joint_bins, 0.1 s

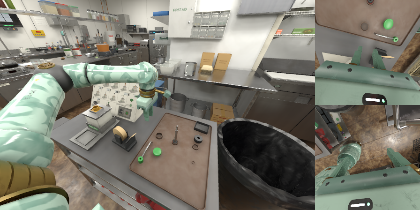R joints 19 137 -10 110 162 -93 35, 355 -446 297, 0 0 -100, 0 -100 0, 110. L joints 119 56 -107 107 133 -105 -1, 478 290 161, 0 0 -100, -99 -12 0, 31. Torso joints 292. Base. Head 31 34. Camera 160 46 497, 71 43 -56, 52 -85 0

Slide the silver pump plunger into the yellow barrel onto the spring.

128 128 128 128 128 128 128 255 126 115 129 123 128 131 134 72 128 128 128 128 128 128
